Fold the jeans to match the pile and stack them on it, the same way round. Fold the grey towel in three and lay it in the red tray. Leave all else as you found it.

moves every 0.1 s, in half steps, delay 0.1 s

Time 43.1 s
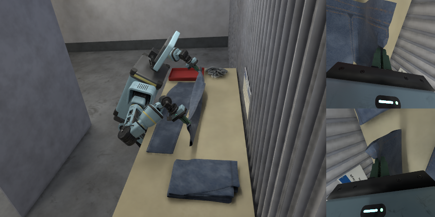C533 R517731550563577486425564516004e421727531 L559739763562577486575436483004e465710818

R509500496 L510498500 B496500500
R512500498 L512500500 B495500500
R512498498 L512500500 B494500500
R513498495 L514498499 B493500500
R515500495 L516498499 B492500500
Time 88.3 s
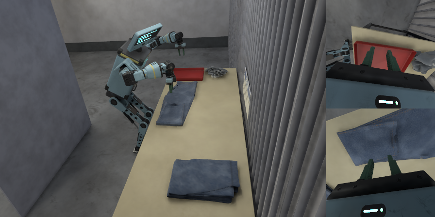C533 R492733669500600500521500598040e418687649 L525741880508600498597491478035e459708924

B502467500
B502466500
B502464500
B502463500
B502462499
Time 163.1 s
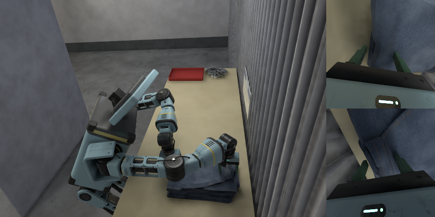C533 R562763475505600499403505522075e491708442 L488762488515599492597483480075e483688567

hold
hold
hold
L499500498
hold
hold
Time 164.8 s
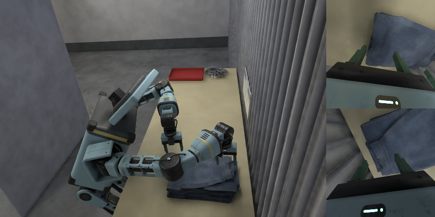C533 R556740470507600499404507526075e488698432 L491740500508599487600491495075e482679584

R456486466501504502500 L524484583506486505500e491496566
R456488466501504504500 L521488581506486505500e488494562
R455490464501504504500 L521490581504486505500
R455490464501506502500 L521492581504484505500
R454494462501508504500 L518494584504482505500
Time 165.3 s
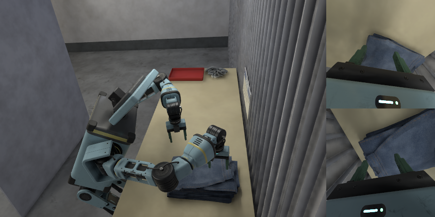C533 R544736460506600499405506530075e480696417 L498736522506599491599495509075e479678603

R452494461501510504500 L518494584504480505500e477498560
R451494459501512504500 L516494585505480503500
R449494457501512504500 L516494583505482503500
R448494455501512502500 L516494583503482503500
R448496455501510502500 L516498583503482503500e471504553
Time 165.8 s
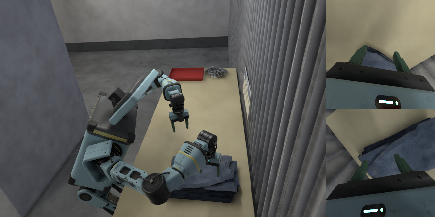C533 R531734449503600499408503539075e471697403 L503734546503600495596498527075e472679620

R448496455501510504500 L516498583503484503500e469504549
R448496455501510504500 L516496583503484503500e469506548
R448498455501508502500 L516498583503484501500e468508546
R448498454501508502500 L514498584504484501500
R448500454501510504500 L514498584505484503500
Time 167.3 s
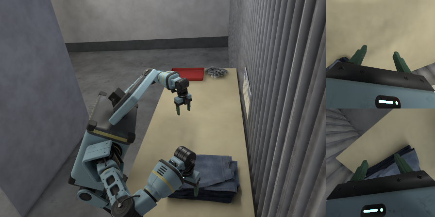C533 R504733426500600500416500555073e445701383 L510733589499600500585501553073e456684644

R540500527501514496467 L487502437497494497467e518488478
R551500536501518496500 L481504418497492497500e526486469
R555504541501518496500 L479506412497492497500e530486461
R556504539503518495500 L481506412497492497500e532488456
R556502539503520495500 L481506412495492497500e533488452
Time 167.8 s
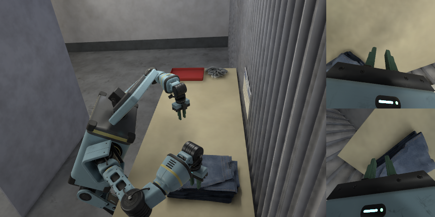C533 R515733434502600500424502565025e455699389 L506734571502600498582499558025e462680636

R554502540500520494500 L479506412495492497500e531486451
R555504541500522494500 L479508412495492497500e529486447
R555504541502522493500 L481508412495492497500e528486443
R554506540502522493500 L481508412494490495500
R554506540502524493500 L481508412494490495500
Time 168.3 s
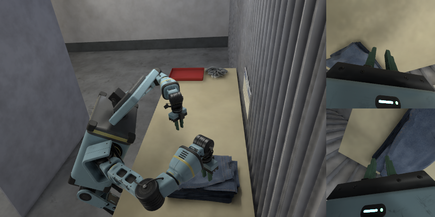C533 R530734445507600501439504579025e467697399 L500736547505600495577499564025e471677622

R555508541502526493500 L481512412494490495500
R556508543502528493500 L481514412494488495500e522490430
R554510544502528493500 L481514414494488495500e517488428
R554512546504528492500 L483516413494490495500e514490424
R552518546504526492500 L483520413497490497500
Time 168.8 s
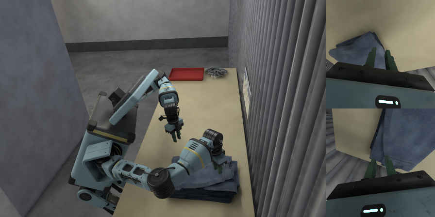C533 R546736456513599499461506592025e478697413 L495739522510599492569499572025e477674603

R550522547505524494500 L483520413497490497500
R549530548505524494500 L482526416497490497500
R549534548505524494500 L485528419496490495500
R545540544505528494500 L486532423494488495500e499508423
R542546539506530494500e521516552 L487536431494488495500
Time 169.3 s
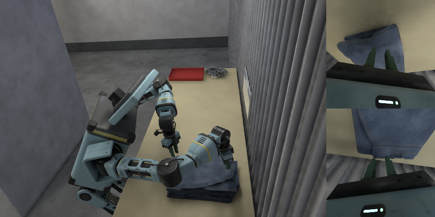C533 R560744469517599499485503599025e487700428 L490746499514599491562499579025e480675580

R533556525506526494500e513520534 L493546456497490497500
R522560510505518494500 L496556480497494499500
R511556503501510497500 L500554494497496499500
R504544501 L500544500
R502526499 L498526501
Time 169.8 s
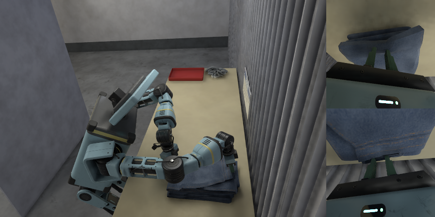C533 R567758475521598499506500600025e490706437 L488759488517598489555500584025e480681568

hold
hold
hold
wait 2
L502502499
R500504500 L502504499
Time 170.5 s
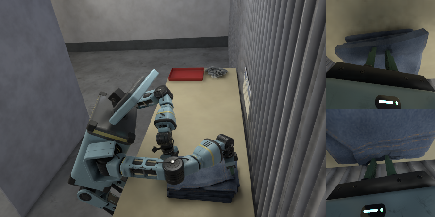C533 R568761475521598499506500600025e490708437 L488762488517598489555500584025e481682567

R500508500 L502506499
R502508499 L502506499
R502506499 L502508499
R502506499
L502506499
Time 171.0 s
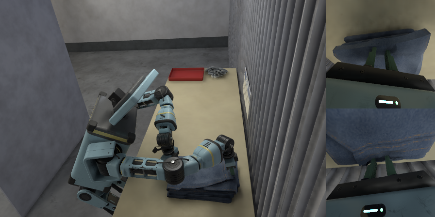C533 R568763475521598499506500600025e490709437 L488764488517598489555500584025e481683567

R500506500 L502506499
hold
R502506499 L502504499
R502506499
R502506499 L502504499
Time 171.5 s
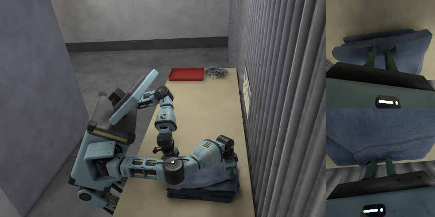C533 R568763475521598499506500600025e490709437 L488765488517598489555500584025e481684567

R502506499 L502504499
L502504499
R502508499 L502504499
L502506499
hold
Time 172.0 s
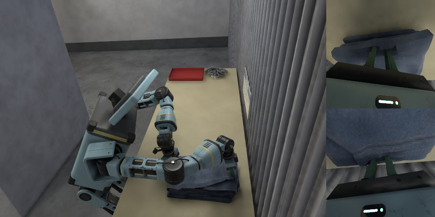C533 R568764475521598499506500600025e490709438 L488765488517598489555500584025e481685567

hold
hold
R502490499 L502484499
R500470500 L500462500
R496446499 L501438502
R489428499500498500525 L498422507500500500525e488458516
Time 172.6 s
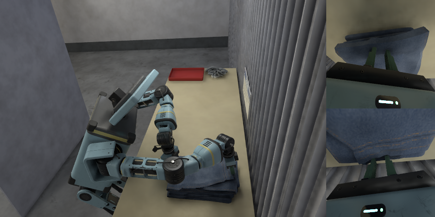C533 R568759475521598499506500600025e490708437 L489760488517598489555500584025e481683567

R480424498 L497420516501496502500e486454523
R470432493499498504500 L499428530501492504500
R464450480500498506500 L506448553502488508500
R463464470500498506500 L512466572503488510500
R462478466500498506500 L513478582502488508500
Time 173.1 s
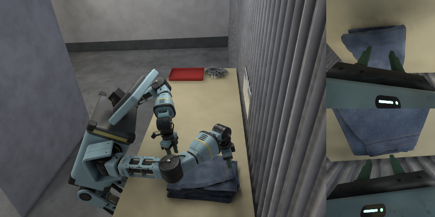C533 R561742472518598499504500600050e488699432 L489742497514599491549501587050e478673576

R460482465500498506500 L512482584502488506500e493490578
R460486465500498506500e478488457 L514484584502490506500e489490577
R461486464500498506500 L514486584502492508500e488496575
R459488463500500506500 L514490586502492508500e486502576
R459492463500500506500 L514492586502490506500e484504574
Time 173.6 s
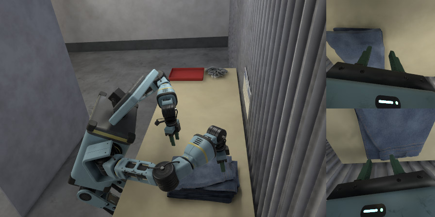C533 R548737461513599500502500600050e481697417 L493737523508599493539503592050e476671602

R458494465500498506500 L512492586502486506500e479504572
R458492465500498506500 L512494586504484505500e476504570
R456496466499498504500 L512496586503484503500e473506567
R456494466499498504500 L512494584503484503500e470506566
R455496464500498506500 L511496587503484503500e467508563
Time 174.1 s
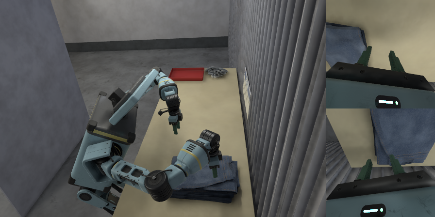C533 R536735451508600499500501600050e473697406 L497735547505600496526503597050e469673622

R456496466 L510496585503484503500e465508561
R454498466499498504500 L509496587503486503500e464514559
R456496466499498504500 L511496587503486503500e463514556
R456498466500498506500 L511498587503486503500e460512552
R454498466 L510498585501486502500
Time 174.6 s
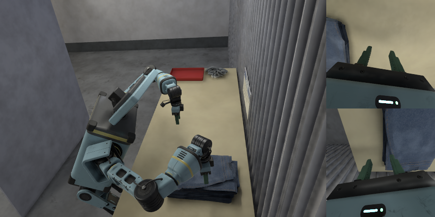C533 R525734443505600499499501600050e465697398 L500734568503600498513502599050e461676635

R454498466501498504500 L508498586501486502500
R454498466501498504500 L509498587503488503500
R454500466499498504500 L511498587503488503500
R456500468499498504500 L509500583503488501500e465512530
R464500473 L507500569503490501500
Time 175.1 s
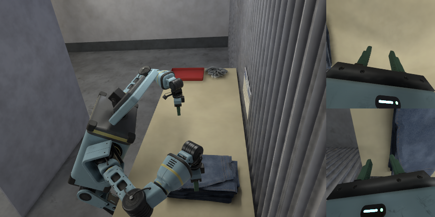C533 R511734433501600500496500600050e452700387 L502733594501600499500501600050e448682650

R475500481 L504498547503494501500
R486500490501500502500 L503500524
L502502508500498500500
hold
hold
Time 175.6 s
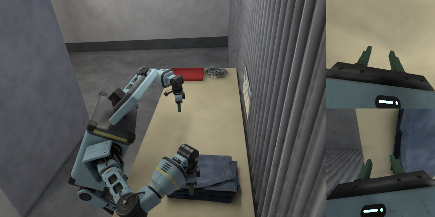C533 R507734430501600500496500600050e449700385 L503733601500600500497500600050e445683652

R500500500
hold
B500502500
B500504500
B501505499
B501506499
B501507499
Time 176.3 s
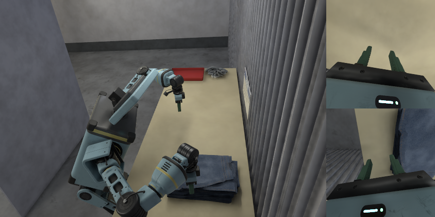C533 R507734432501600500496500600050e449700387 L503733602500600500497500600050e445683653

B501508499
B501509499
B501511499
B502512498
B502514498
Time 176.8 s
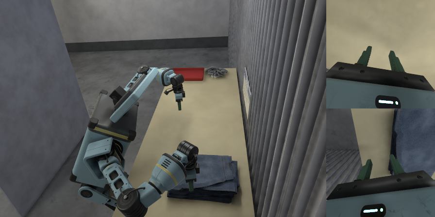C533 R507734436500600500497500600050e449700391 L504733606500600500497500600050e446683658

L500500500 B502515498
B502516498
B502517498
B502518498
B503519498
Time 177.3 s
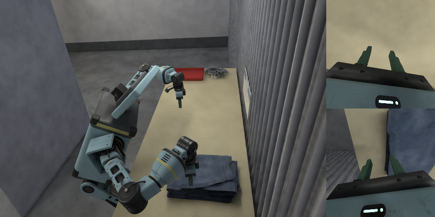C533 R508734444501600500498500600050e449700401 L506733615500600500498500600050e448683668

B503521498
B503522497
B503523497
B503524497
B503525497
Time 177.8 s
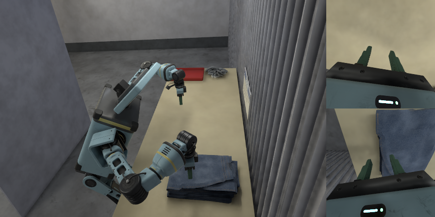C533 R508734454501600500499500600050e449700410 L507733624500600500499500600050e450683677

B504526497
B504527497
B504528497
B504528496
B504529496
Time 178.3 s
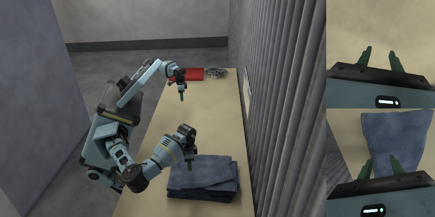C533 R509734467500600500500500600050e449700424 L510733638500600500500500600050e454683691

B504531496
B504532496
B504533496
R500500500 B505533496
B505533496
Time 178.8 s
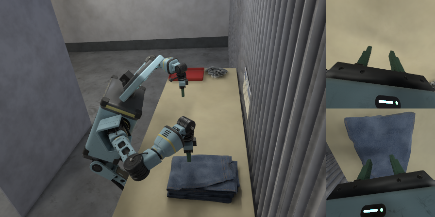C533 R509734484501600500501500600050e449700444 L514733655500600500502500600050e459683710

B505534496
B505535496
B505536496
B505537495
B505537495
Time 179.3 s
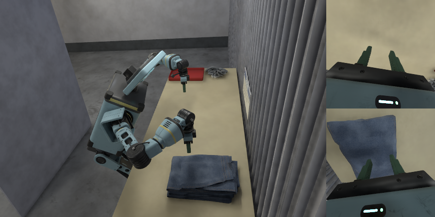C533 R511734500501600500503500600050e449700459 L518733670500600500503500600050e463683725

B505538495
B505538496
B505538496
B505539495
B505540495
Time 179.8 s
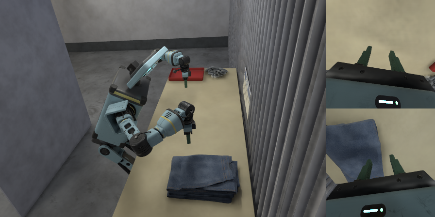C533 R512734519501600500505500600050e450700479 L522733689500600500505500600050e468683745

B506540495
B506540495
B506540495
B505540495
B505540495
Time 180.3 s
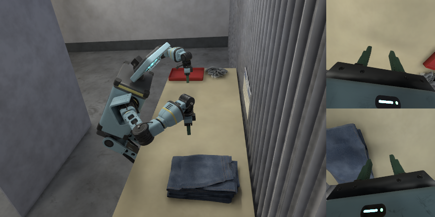C533 R515734539501600500507500600050e452700500 L528733708500600500507500600050e475683765

B506541495
B506541495
B506541495
B505541495
B505541495
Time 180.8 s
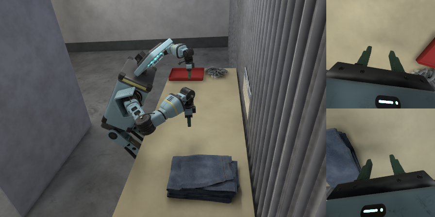C533 R517734559501600500508500600050e454700521 L534733728500600500509500600050e482683786

B506541495
B506540495
B506540495
B505540495
B505540495
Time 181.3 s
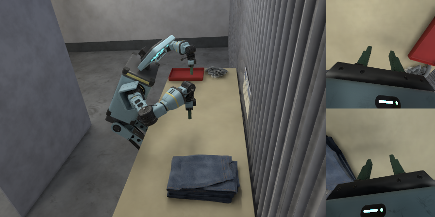C533 R520734581501600500511500599050e456700547 L540733750500600500511500599050e491683811

B505540495
B506540495
B506538496
B505538496
B505538495
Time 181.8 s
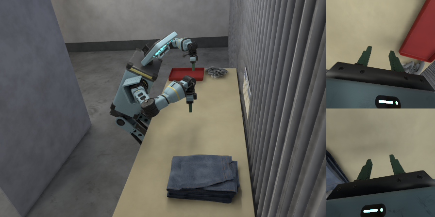C533 R523734599501600500512500599050e458700563 L546733767500600500513500599050e497683827

B505538495
B505537496
B505536496
B505535495
B505535495
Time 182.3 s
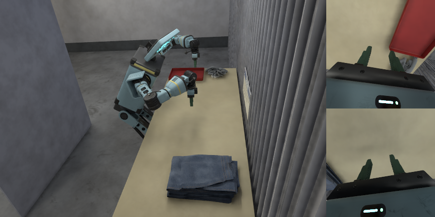C533 R527734617501600500514500599050e461700583 L552733785500600500514500599050e504683846

B505535496
B504534496
B504533496
B504532496
B505531496
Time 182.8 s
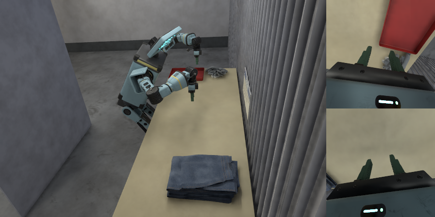C533 R530734634501600500516500599050e464700601 L558733802500600500516500599050e511683863

B505531496
B504530497
B503529497
B503528497
B504527496
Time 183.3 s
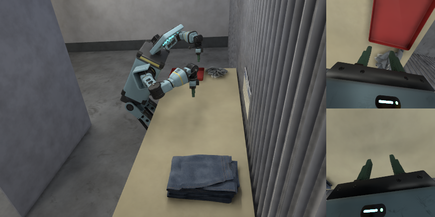C533 R533734649501600500517500599050e467700617 L564733816500600500517500598050e518683878

B504525497
B504524497
B503523497
B503523497
B503522498
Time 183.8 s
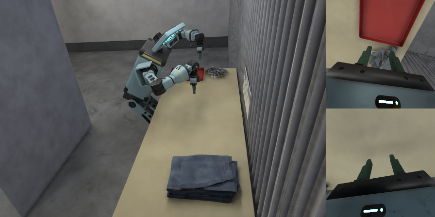C533 R536734662501600500518500598050e470700632 L569733829500600500519500598050e524683893

B503520498
B502519497
B502518497
B502517498
B502516499
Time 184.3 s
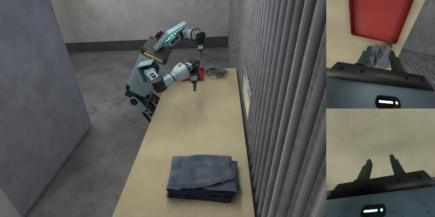C533 R538734670501600500519500598050e471700640 L573733837500600500520500598050e528683900

B502515498
B502513498
B502512498
B502511499
B501509499
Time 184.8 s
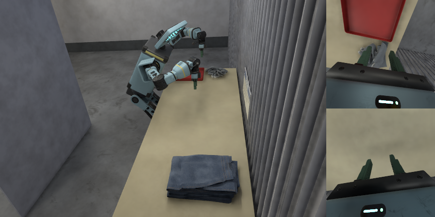C533 R540734678501600500520500598050e473700648 L576733844500600500520500598050e532683908

B501508499
B501507499
B501505500
B500504500
B500503499
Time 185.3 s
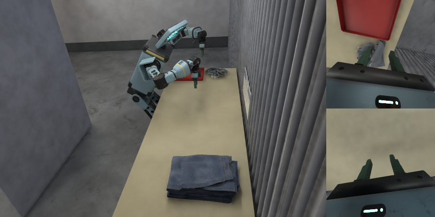C533 R541734681501600500520500598050e474700651 L577733848500600500520500598050e533683911

hold
hold
hold
E506499
E529496
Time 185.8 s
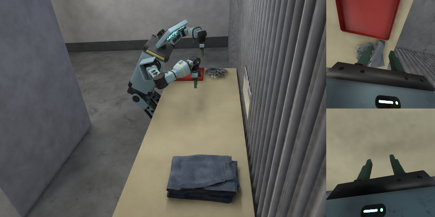C533 R541734681501600500520500598050e474700652 L577733848500600500521500598050e533683912

E562491
E593486
E610483
E609483
E588487
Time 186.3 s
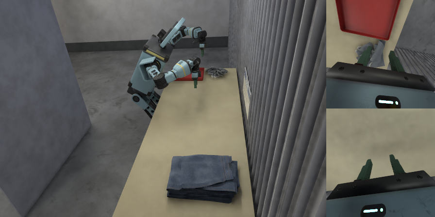C533 R541734682501600500520500598050e474700652 L577733848500600500521500598050e533683912

E553492
hold
hold
hold
hold
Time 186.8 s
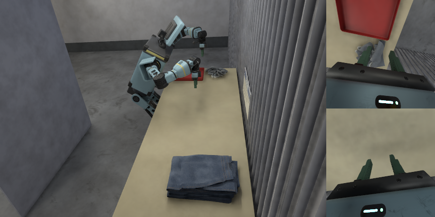C533 R541734682501600500520500598050e474700652 L577733848500600500521500598050e533683912

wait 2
B500501500
B503506500
B506514500
B509521500
B511525500
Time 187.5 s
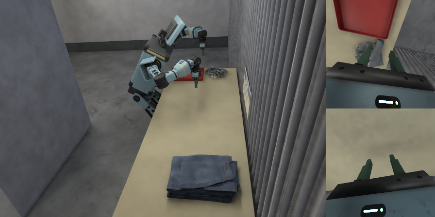C533 R544734686501600500520500598050e477700657 L581733852500600500521500598050e536683916

B512525500
B509520500
B505511500
hold
hold
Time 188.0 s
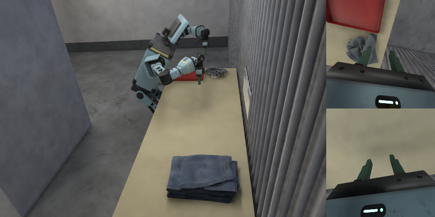C533 R550734695500600500520500598050e483700665 L587733861500600500521500598050e542683924

hold
hold
hold
hold
hold
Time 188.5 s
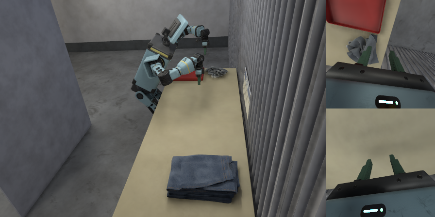C533 R550734694501600500520500598050e482700664 L586733860500600500521500598050e542683924

L504500498500508500494
L510500499500518500500
L516502498500526500500
L519502496500532500500
L521502496500536500500
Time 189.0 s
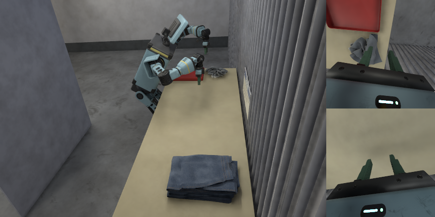C533 R550734694501600500520500598050e482700664 L589733860500600500538500592044e544684922

L523502496500538500500
L523504496500538500500
L521504496502536500500e509498489
L521504496502536500500e509496487
L521504496500536500500e511502487
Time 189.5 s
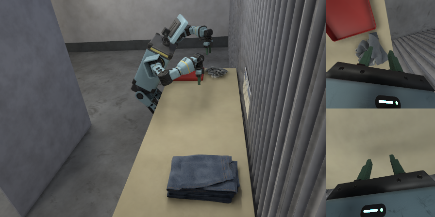C533 R550734694501600500520500598050e482700664 L595734859500600500566500575044e546685920

L520506498500538500500e511506489
L520506498500538500500e509504491
L521506496500536500500e509502489
L521508496500536500500
L520508498500536500500
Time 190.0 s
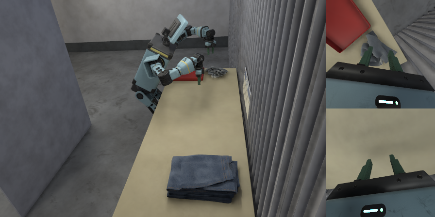C533 R550734694501600500520500598050e482700664 L601736858500600500589500545044e550686916

L520506498500538500500
L521508496500538500500
L521510496500536500500
L521508496500536498500
L520508498500536500500
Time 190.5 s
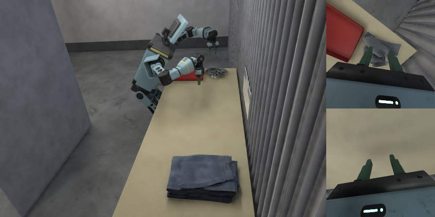C533 R550734694501600500520500598050e482700664 L606738857500600500599500514044e552688913

L520508498500536500500e510498485
L520510498500538500500
L521510496500536500500
L520510498500536500500
L522512498500538500500
